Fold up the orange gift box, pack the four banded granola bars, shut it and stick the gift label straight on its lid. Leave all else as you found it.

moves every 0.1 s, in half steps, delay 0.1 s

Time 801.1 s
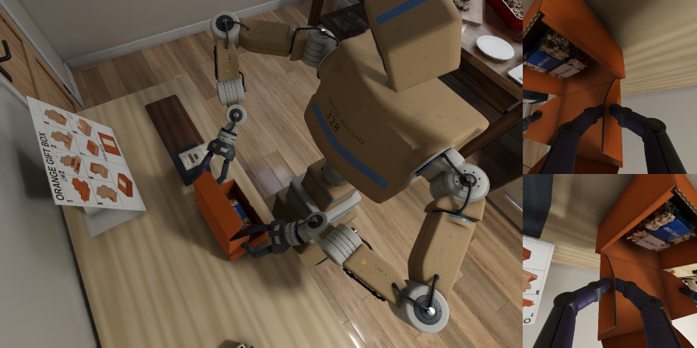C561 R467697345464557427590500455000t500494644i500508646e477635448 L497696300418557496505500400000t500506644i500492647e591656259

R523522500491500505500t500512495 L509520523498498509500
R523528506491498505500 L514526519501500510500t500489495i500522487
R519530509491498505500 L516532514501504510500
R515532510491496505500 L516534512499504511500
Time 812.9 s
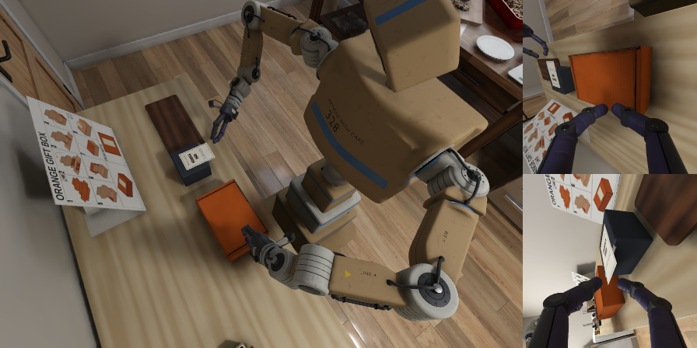C561 R464709400462526411510596524019t500481646i500518646e501647494 L499692302462579548540561432004t500510646i500490646e581631262

hold
hold
R504496499
L504496501
R500498494
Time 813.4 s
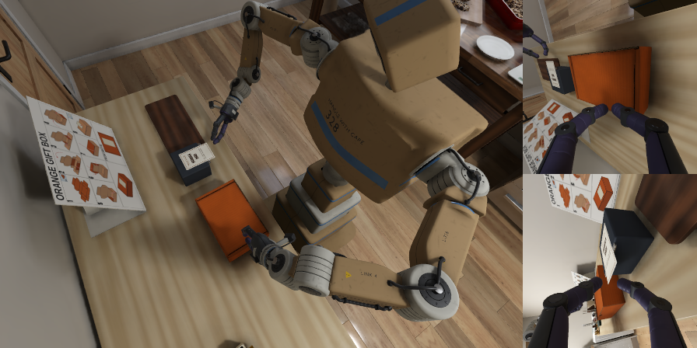C561 R464709399462526411510596524019t500481646i500518646e501647494 L499692301462579548540561432004t500510646i500490646e581631262

R493502477
R488506464e480522474
R488508466
R492506473500500500500
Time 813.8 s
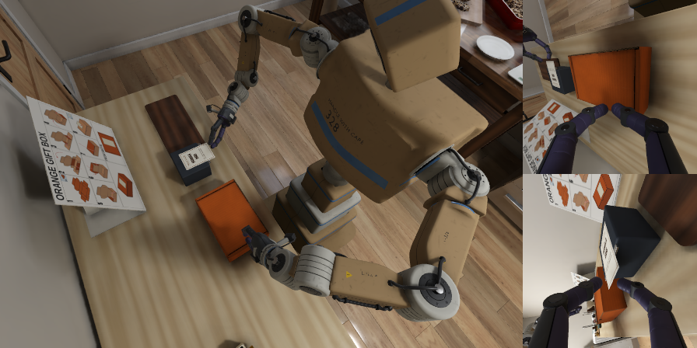C561 R462711393462526411511596524019t500481646i500518646e498650490 L499692301462579548540561432004t500510646i500490646e581631262

R495502474
R494502479
hold
hold
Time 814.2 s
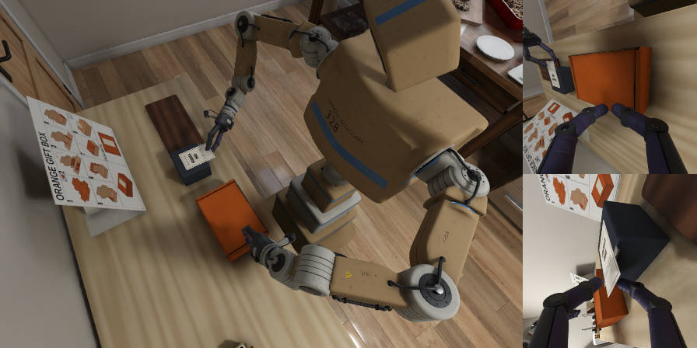C561 R460712389462526411511597524019t500481646i500518646e496652487 L499692301462579548540561432004t500510646i500490646e581631262

R504496499t500502500i500498500
Rt500504500i500495500
Rt500504500
Rt500504500i500495500
Rt500504500i500495500
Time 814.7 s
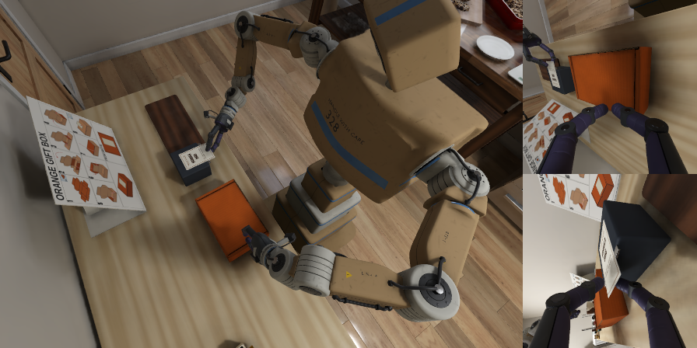C561 R460712389462526411510597524011t500485646i500513646e495652487 L499692301462579548540561432004t500510646i500490646e581631262

Rt500504500i500495500
Rt500504500i500495500
Rt500504500i500495500
Rt500504500i500495500
